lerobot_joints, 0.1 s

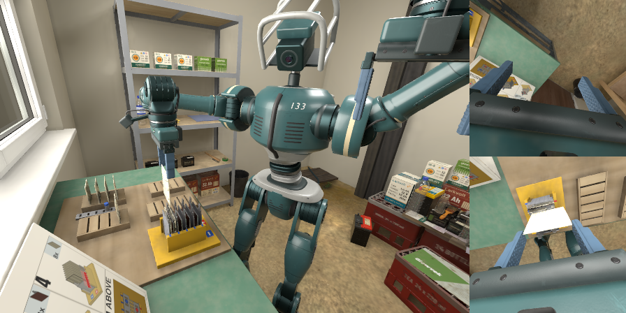R joints 97 44 -83 106 -82 100 87, 433 -174 1103, 0 -1 -100, -39 -92 1, 77. L joints -12 135 37 95 136 -101 30, 372 309 1306, 0 0 -100, 0 100 0, 110. Torso joints 450. Base. Camera 755 288 1350, -76 -54 -36, -59 80 5
{"right_j1.pos": 97.2, "right_j2.pos": 43.7, "right_j3.pos": -83.3, "right_j4.pos": 106.5, "right_j5.pos": -81.6, "right_j6.pos": 100.1, "right_j7.pos": 87.0, "right_grip.pos": 70, "left_j1.pos": -11.7, "left_j2.pos": 134.6, "left_j3.pos": 36.8, "left_j4.pos": 95.4, "left_j5.pos": 136.2, "left_j6.pos": -100.9, "left_j7.pos": 29.7, "left_grip.pos": 100, "t1.pos": 450.1, "forward.pos": 0.0, "left.pos": 0.0, "turn_left.pos": 0.0}

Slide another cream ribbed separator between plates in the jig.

{"right_j1.pos": 96.4, "right_j2.pos": 41.1, "right_j3.pos": -83.4, "right_j4.pos": 107.9, "right_j5.pos": -81.6, "right_j6.pos": 99.0, "right_j7.pos": 91.0, "right_grip.pos": 61, "left_j1.pos": -11.7, "left_j2.pos": 134.6, "left_j3.pos": 36.8, "left_j4.pos": 95.5, "left_j5.pos": 136.2, "left_j6.pos": -100.9, "left_j7.pos": 29.8, "left_grip.pos": 100, "t1.pos": 450.1, "forward.pos": -0.2, "left.pos": -0.1, "turn_left.pos": 0.0}
